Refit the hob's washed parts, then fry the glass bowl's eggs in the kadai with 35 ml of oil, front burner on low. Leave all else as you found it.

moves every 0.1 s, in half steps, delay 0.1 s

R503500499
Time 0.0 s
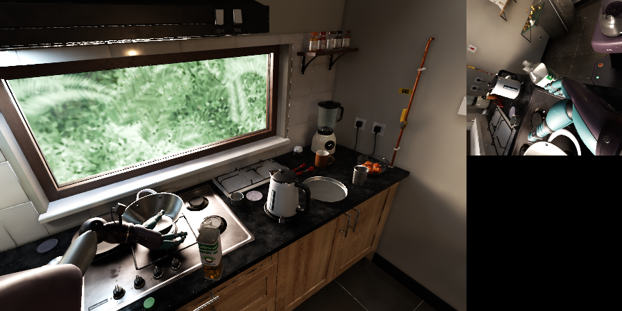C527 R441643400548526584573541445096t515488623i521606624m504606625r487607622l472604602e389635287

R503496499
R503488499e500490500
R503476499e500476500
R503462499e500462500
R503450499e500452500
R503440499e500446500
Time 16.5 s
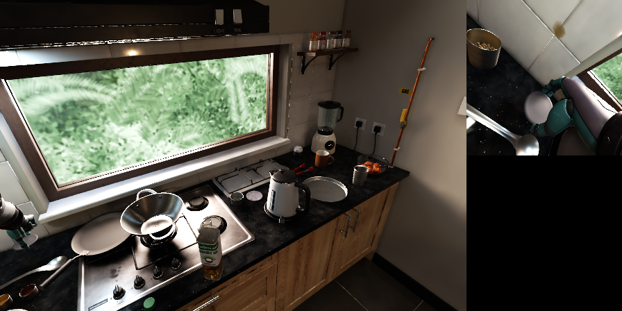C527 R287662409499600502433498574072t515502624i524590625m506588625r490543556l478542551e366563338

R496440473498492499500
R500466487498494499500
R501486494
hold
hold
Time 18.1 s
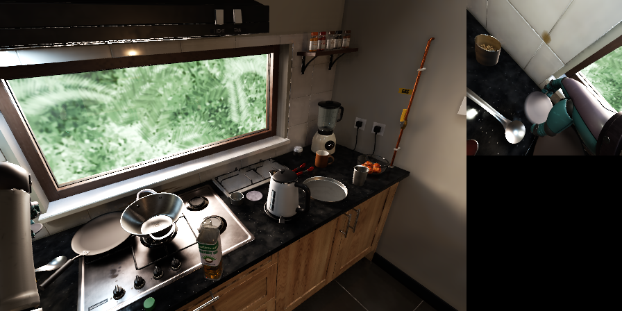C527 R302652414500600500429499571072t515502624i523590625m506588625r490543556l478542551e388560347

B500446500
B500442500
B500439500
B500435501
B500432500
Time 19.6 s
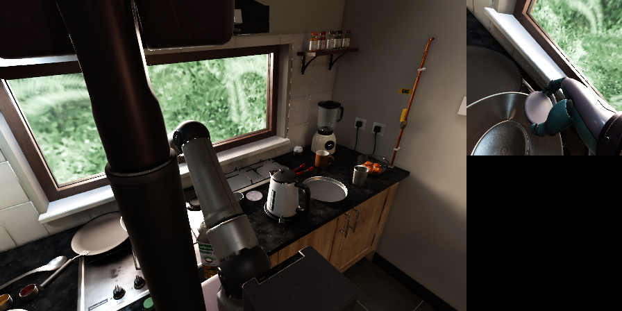C527 R394652466500600500429499570072t516502624i523590625m506588625r490543556l478542551e482560400

B500424500
B500427500
B500429501
B500432501
B500435500
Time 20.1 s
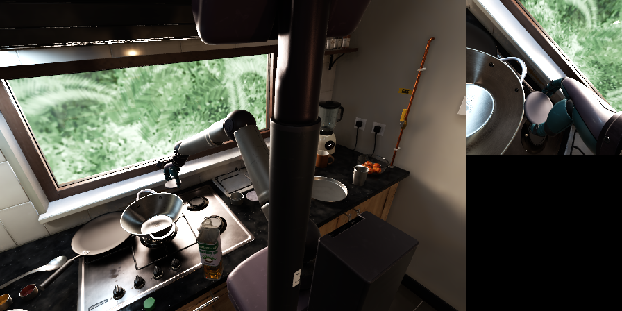C527 R427652484500600500429499570072t515502624i523590625m506588625r490543556l478542551e514560419

B500438500
B501442500
B501446501
B500451500
B500456500
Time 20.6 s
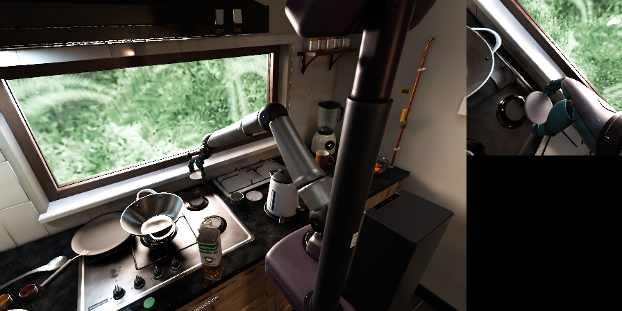C527 R453652499500600500429499570072t515502624i523590625m506588625r490543556l478542551e539560433

B500461500
B500466501
B500471501
B500477500
B501483500
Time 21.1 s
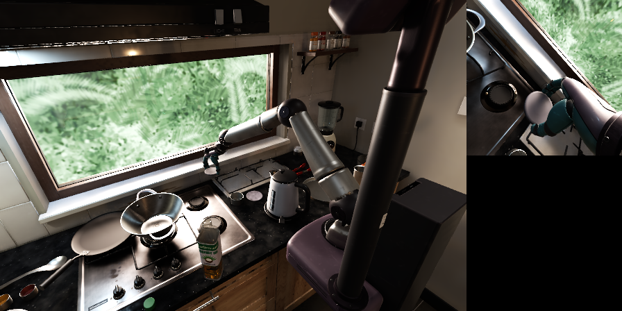C527 R469652508499600500429499570072t515502624i523590625m506588625r490543556l478542551e554560441

B500489500
hold
hold
hold
hold
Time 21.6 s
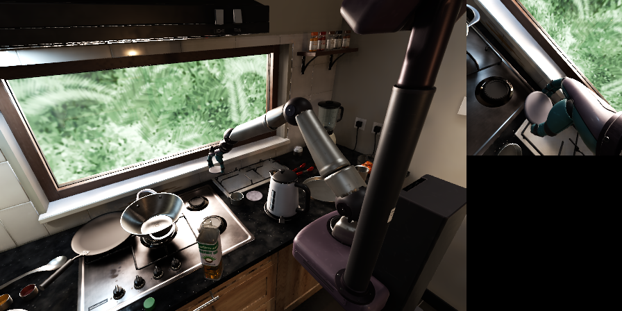C527 R472652510500600500429499570072t515502624i523590625m506588625r490543556l478542551e556560443

hold
R488510492
R470528485
R442550473
R425568467500502500500
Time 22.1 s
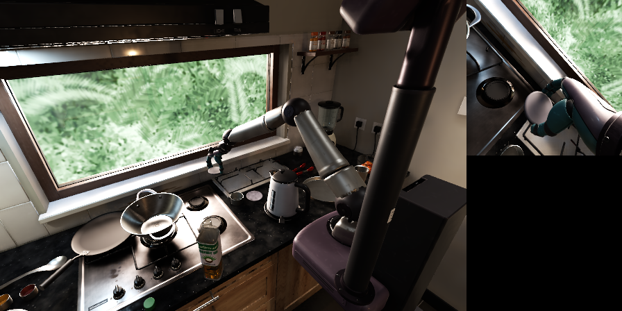C527 R469655508500600500428499570072t515502624i523590625m506588625r490543556l478542551e552562442

R411578459
R405586457502502501500
R410588457502502501500
R419588461
R441578470
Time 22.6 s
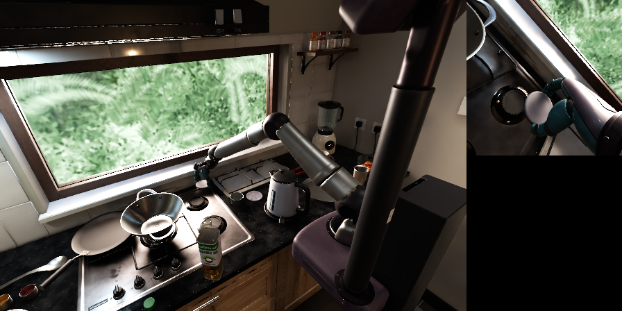C527 R450673500500600500429500571072t515502624i523590625m506588625r490543556l478542551e533576438

R462564478
R483540489
hold
hold
hold
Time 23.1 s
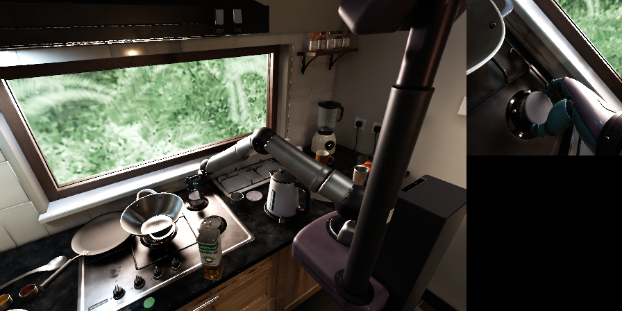C527 R443684496500600501430499571072t515502624i523590625m506588625r490543556l478542551e527583437

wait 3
R503496499
hold
hold
R502508501t500523499i500488500
R503522504
R503530504
R504530502
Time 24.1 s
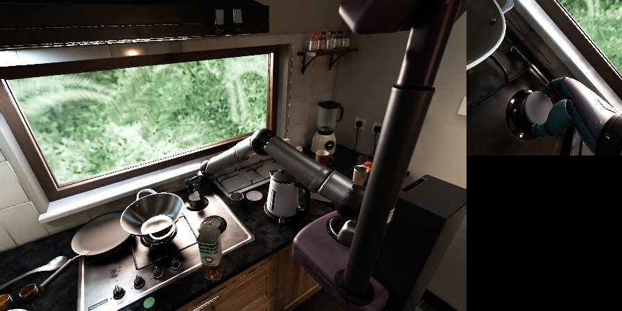C527 R443687497500600501430499571072t514502624i524589625m506588625r490543556l478542551e526586437

R503526499
R503520499
R503512499
R503504499
hold
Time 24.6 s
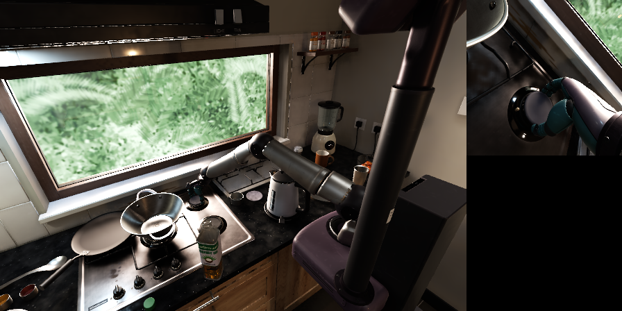C527 R443691497499600501430499571072t514502624i524589625m506588625r490543556l478542551e525589438

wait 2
R503500499t501518500i498491500m500492499
Rt500506500i499497500m500497500
Rt500499500i500501500m500501500
Rt500497500i501503500m500503500
Rt500496500i501505500m500505500
Rt501487499i500512500m500518500r500499502l501498502
Rt501489499m500515500r500498506l500499503
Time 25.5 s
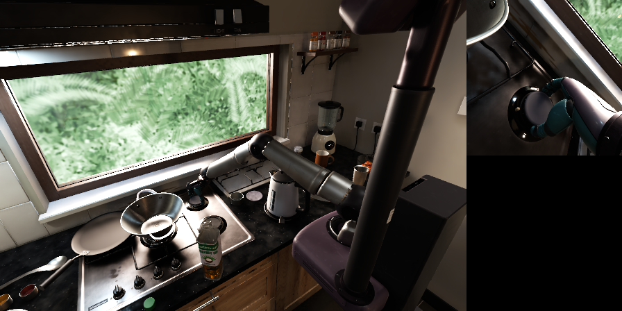C527 R443692497500600501430499571083t514496624i525595625m506594626r490543556l478542551e525589438

Rt501494499i499508499r500500505l500498505
Rr500499503
Rr500500502l500500502
R503494499r500500502l501500502
R503476499r500500502
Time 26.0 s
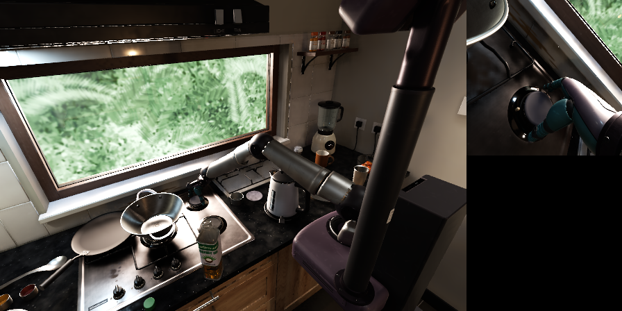C527 R443691497500600501430499571096t515487623i524604625m506607625r490541563l478540557e525589438

R504454500r500500502l500500502
R512428499500504500500r500500502l500500502
R525418499500510500500
R551432501500522500500r500499501
R578460506500532500500
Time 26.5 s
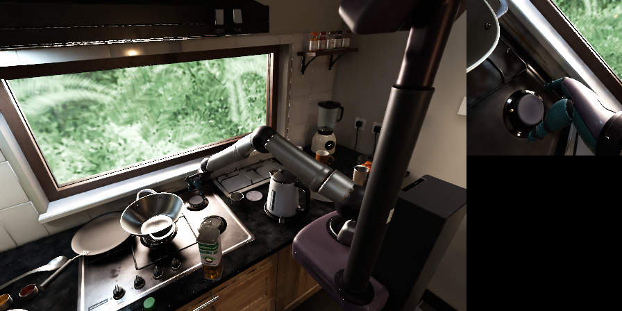C527 R446679497499600501433499574096t515487623i524604625m506607625r490541566l478539559e528578435

R598486509500542500500
R608498512500546500500
R611502511502548501500
R612502509502548501500
R612502509502548501500
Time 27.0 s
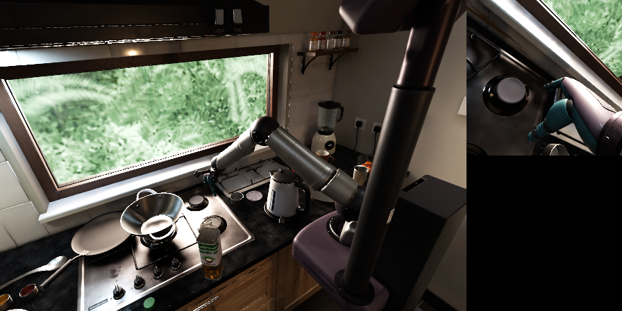C527 R468678500499600502461498592096t515487623i524604625m506607625r490540566l478540560e525568423

R611500511501546498500e486486461
R611504511501546498500e489492470
R611504511501546498500e488496474
R610504509500548500500
R609502510500548500500
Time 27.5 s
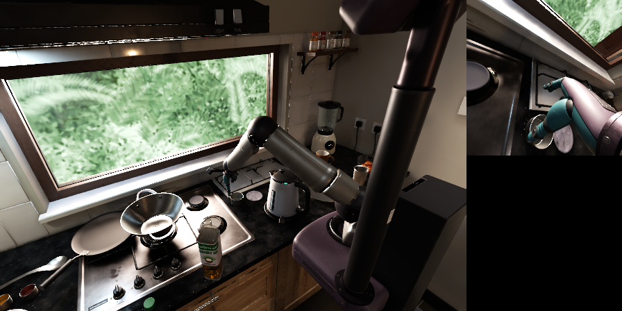C527 R491678503500600503494497600096t515487623i524604625m506607625r490540566l478540560e522566416

R609504510500548500500
R611504511501546498500
R610504509501546498500
R606502509501544498500
R590502508500538500500
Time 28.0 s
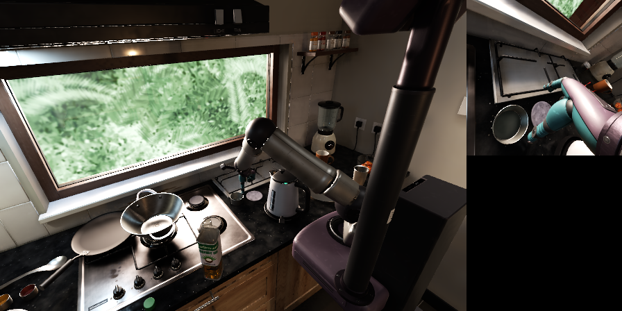C527 R513679505501600503528497596096t515487623i524604625m506607625r490540566l478540560e521567414

R572502507500530500500
R543502504500518500500
hold
hold
hold
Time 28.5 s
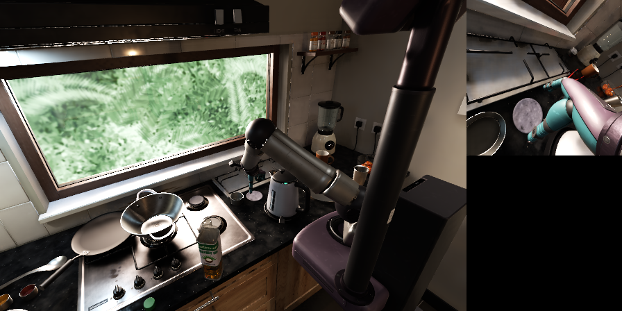C527 R522680506501600503541497591096t515487623i524604625m506607625r490540566l478540560e521567415

R503498499
R503502499
R504514497
R502532496
R502550496
R499560497
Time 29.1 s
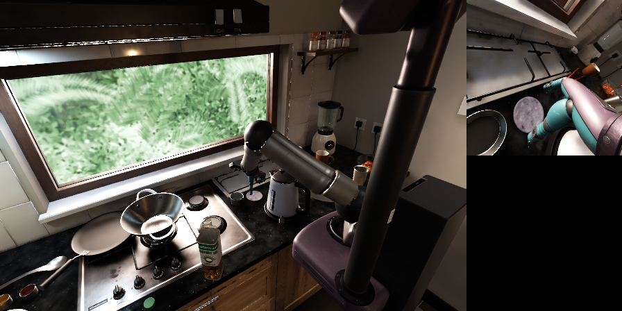C527 R523684506502600503541497591096t515487623i524604625m506607625r490540566l478540560e519571416

R501558498
R501550498
R504538497
R504530497
R503518499
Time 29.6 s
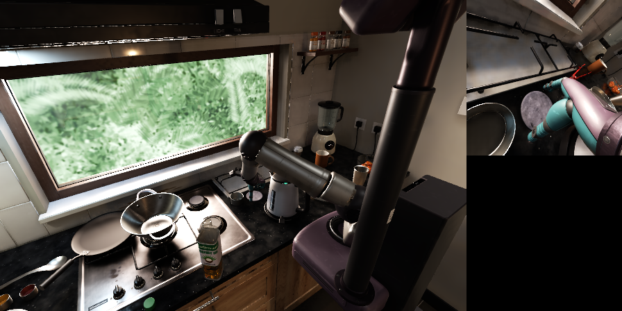C527 R523695506502600503541497591096t515487623i524604625m506607625r490540566l478540560e515579417

hold
hold
Rt500501500
hold
hold
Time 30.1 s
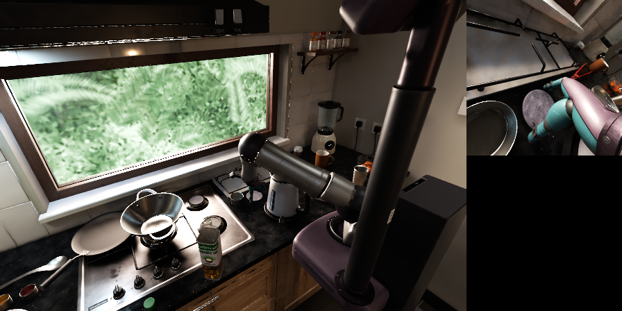C527 R522696506501600503541497591096t515487623i524604625m506607625r490540566l478540560e515580418

hold
R503500499
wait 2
R503500499t500516502i500488501m500488500
hold
Rt500508502i500490500m500488500
Rt501500501i500501500m500501500
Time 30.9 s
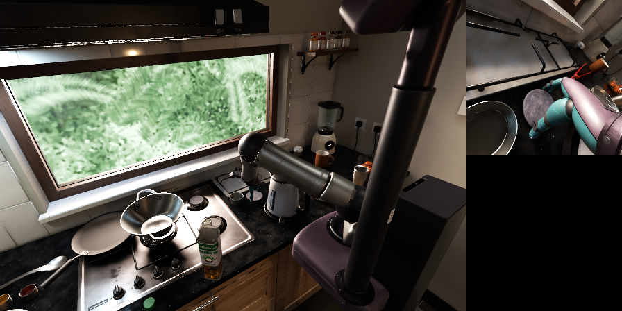C527 R522696506501600503541497591090t514493624i524597625m506598625r490540566l478540560e515580418

Rt501509502i500499501m500499500r500500499l501500499
Rt501519504i499495502m500496501r500500497l501500497
Rt501523503i499490501m500492500
Rm500491500r500500497l500500497
Rr500500497
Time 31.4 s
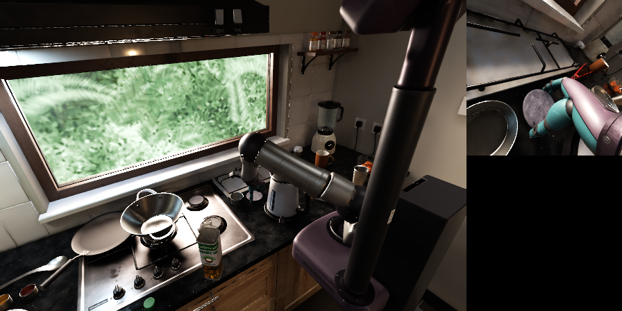C527 R522696506501600502541497591088t514494625i524597626m506597625r490540563l479540557e516580418

R504500500r500500497l500500498
R504496500r500500497l501501498
R504490500r500501497l501501498
R504472500
R503446499t501520503i499490502r500501498l500500498
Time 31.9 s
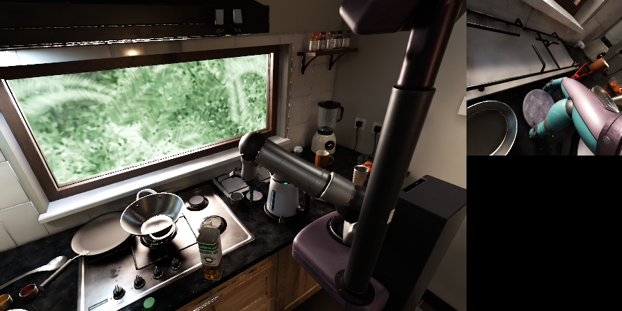C527 R522695506501600502541497591087t514495625i524597626m506597625r490540559l479541553e516579418

R501420498
R498402495502498501500
R488406487500490500500m500491500r499501499l500501499
R473428473500478500500
R462456460498466499500
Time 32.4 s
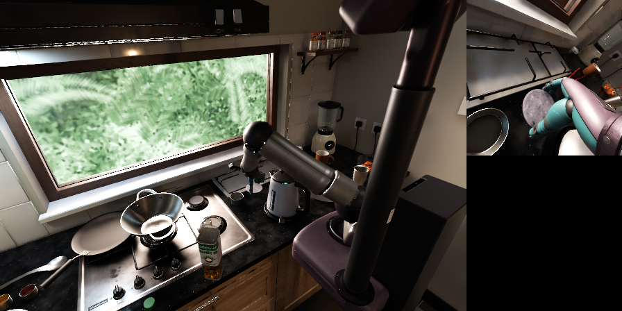C527 R521678505501600503538497592087t515495625i524597626m506597625r490542557l479541551e521565412

R451480451500458500500t500519502r500502499
R446492448500454500500
R445500445500452500500
R442500446500452500500
R445500445498452499500
